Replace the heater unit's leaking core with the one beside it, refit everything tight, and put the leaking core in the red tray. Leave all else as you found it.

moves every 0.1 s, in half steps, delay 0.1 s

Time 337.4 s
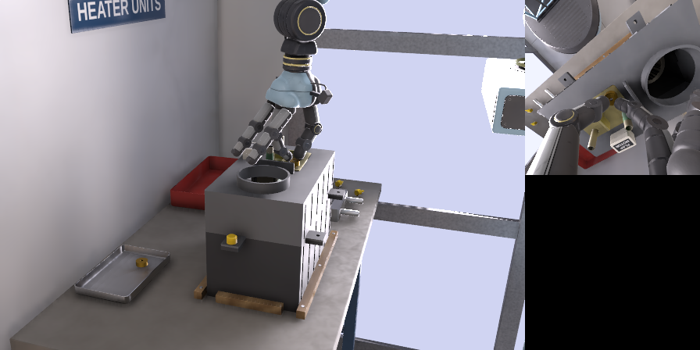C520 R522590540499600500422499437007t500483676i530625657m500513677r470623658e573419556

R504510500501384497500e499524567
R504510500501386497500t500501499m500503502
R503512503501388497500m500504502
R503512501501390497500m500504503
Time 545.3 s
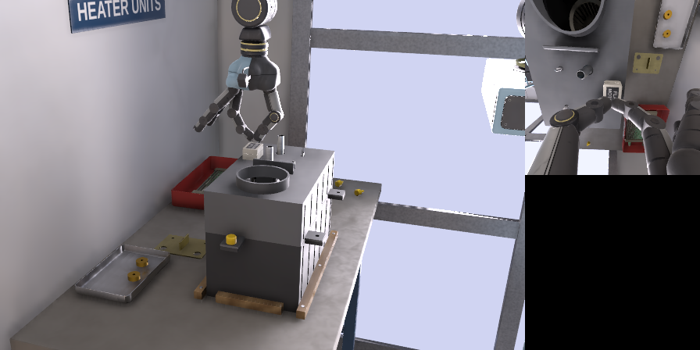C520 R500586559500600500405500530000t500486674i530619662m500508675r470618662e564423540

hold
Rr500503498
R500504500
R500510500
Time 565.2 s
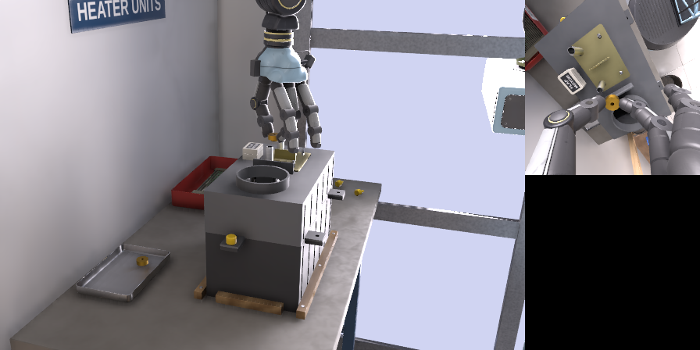C520 R514578538499600500563501423021t500476676i530594676m500521678r470594676e579416560

R526522507
R508514503501498497500
hold
hold
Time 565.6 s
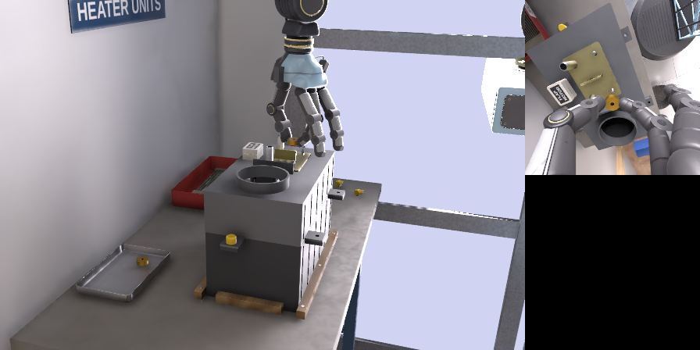C520 R522582539500600500571500429021t500476676i530594676m500521678r470594676e581415561

hold
R500512500
R499524498
R497536499
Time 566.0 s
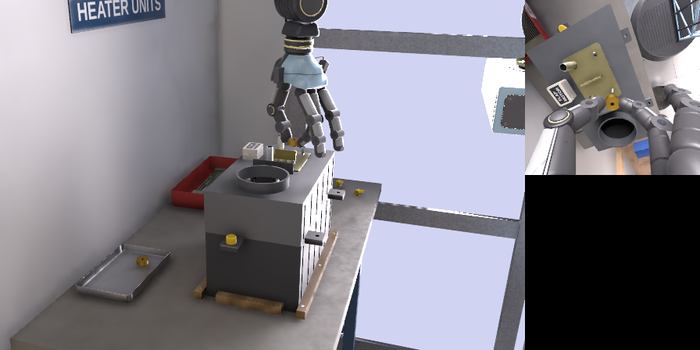C520 R523582540500600500571500429021t500476676i530594676m500521678r470594676e580415561

R497540499
R500536500
R499528498
R500524500
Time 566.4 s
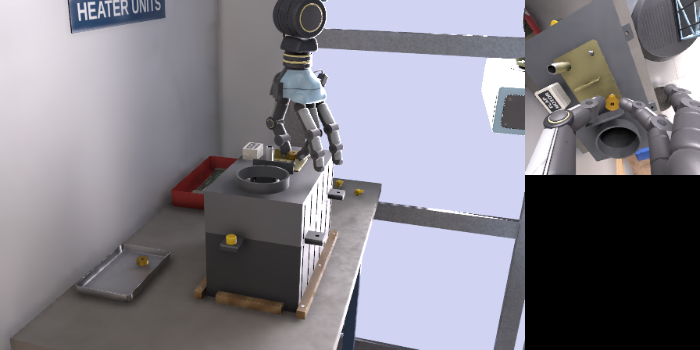C520 R522590539500600500571500429021t500476676i530594676m500521678r470594676e574420561

R503524501500502500500
R501520502500514500500
R499510498500532500500
R499504496500554500500
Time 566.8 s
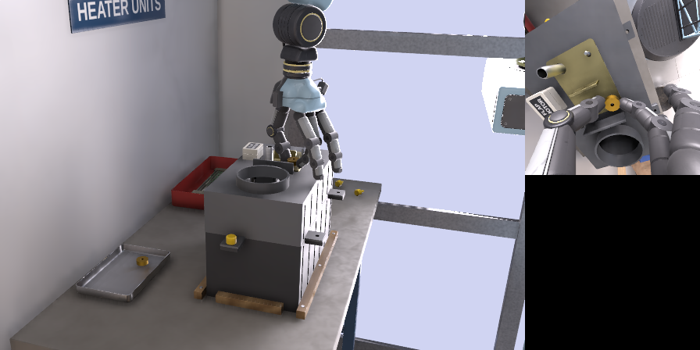C520 R523594540500600500568500427021t500476676i530594676m500521677r470594676e571422560

R497504497500568500500
R497504497501558502500e496494463
R497504497501540502500
R499502498498522501500t500507497m500491497
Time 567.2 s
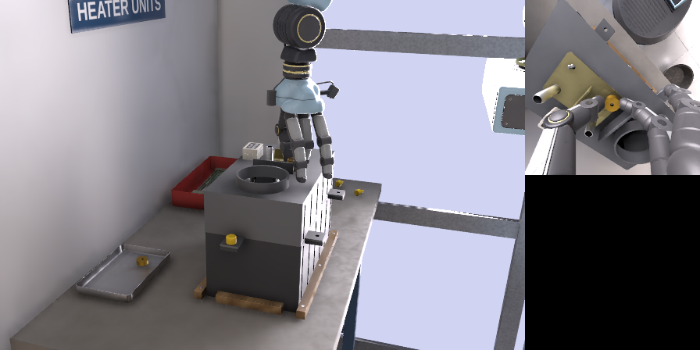C520 R522594539500600500535500406021t500476676i530594676m500520677r470594676e570421554

hold
R497504499
hold
hold
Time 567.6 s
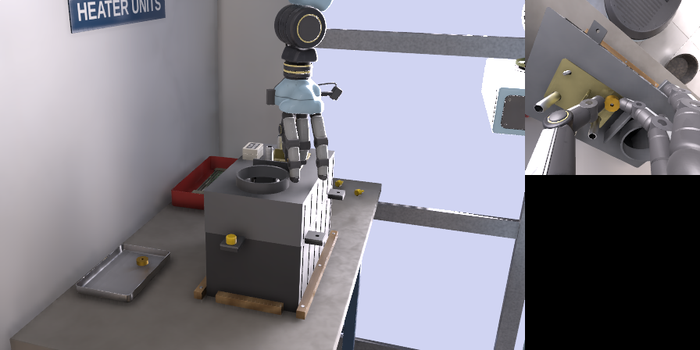C520 R523594539500600500526500403021t500476675i530594676m500520677r470594676e570421553

Rt500504499m500496499
Rt500500501m500500501
Rt500499500m500501500
hold
Rt500499500m500501500
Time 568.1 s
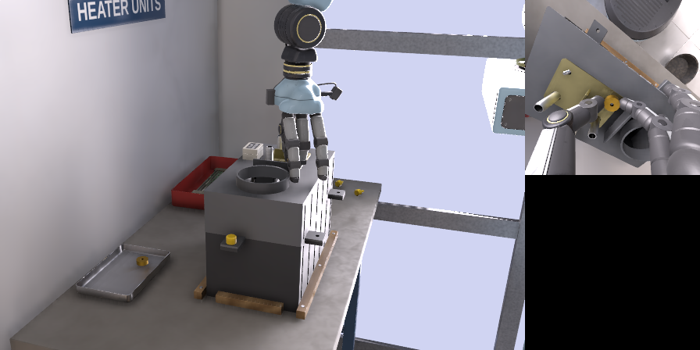C520 R522594539500600500526500403023t500475676i530594676m500521677r470594676e570421553

R499502498500500500500t500498500i500502499m500502500r500502499
Rt500494500i500504498m500506500r500504498
Rt500492500i500516492m500508500r500518490
Rt500492501i500520489m500508501r500518490
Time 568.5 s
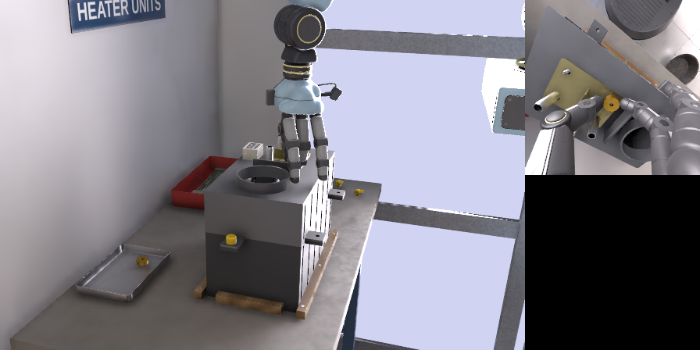C520 R522594539500600500526500403029t500472675i530597675m500524677r470597674e570421552

Rt500493501i500516490r500519488
R500498500500496500500i500514490m500504501r500514490
R500492500500486500500t500495501i500510492
R500482500500474500500t500498501i500508494m500500501r500506495
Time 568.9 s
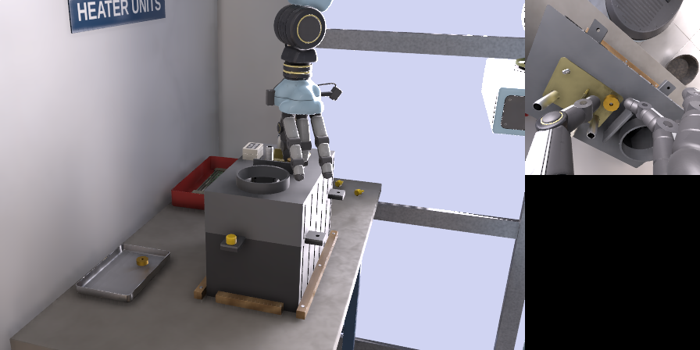C520 R522594539500600500528501404042t500466676i530619662m500531678r470620661e570421552

R501472502500462500500t500502500m500498500
R500474500499454498500t500503500r500502498
R500484500499446498500t500503500e515496526
R500494500500450500500e506500521
